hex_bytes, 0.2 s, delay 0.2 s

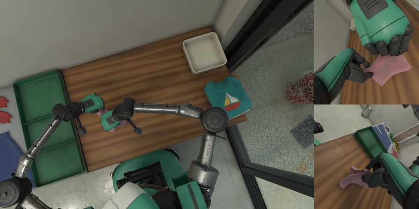R -208 1016 78, -9 99 13, -83 0 -56, 1, tips 15 36 123, 16 58 124, 6 45 62, -10 43 56, -22 42 51. L -270 1019 153, 1 100 0, -83 1 -56, 2, tips 18 -32 125, 24 -53 126, 6 -45 63, -10 -43 56, -22 -42 51. Base. Camera 1164, 0 99 17, 100 0 0

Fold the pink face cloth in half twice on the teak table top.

80181F8037717E2865FFF8008008008008008008008008008008008008008008008078038037587FF850FFF800800800800800800800800800800800800800800800800800800
